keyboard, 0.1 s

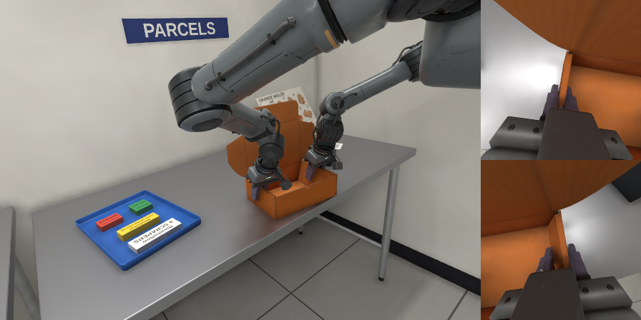R 230 446 931, -15 91 38, 87 -5 49, 31. L 17 446 812, -24 91 34, 88 5 48, 13. Base. Camera 490, -3 36 93, 100 9 0

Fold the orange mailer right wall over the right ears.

R> d3 w2 x10 L> x6
